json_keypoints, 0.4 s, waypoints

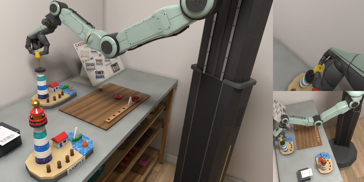R 489 -658 271, 6 11 -99, 64 -76 -4, 11, tips 23 35 129, 24 76 131, 8 54 76, -13 52 67. Base. Camera 692 549 634, -51 -74 -43, -84 54 6
{"arm": {"points": [480.7, -671.1, 389.9, 478.7, -646.3, 271.6, 498.4, -669.8, 270.3], "thumb": [22.6, 34.9, 128.6], "index": [24.2, 75.7, 131.0], "middle": [8.3, 53.7, 75.9], "ring": [-13.4, 51.8, 67.1]}, "base": [0.0, 0.0, 0.000]}

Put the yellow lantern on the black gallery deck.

{"arm": {"points": [478.0, -668.4, 379.1, 482.1, -652.2, 259.9, 495.0, -667.5, 259.9], "thumb": [22.5, 38.4, 127.3], "index": [25.5, 67.8, 127.1], "middle": [8.3, 53.5, 76.0], "ring": [-13.4, 51.8, 67.0]}, "base": [-0.1, 0.0, 0.000]}
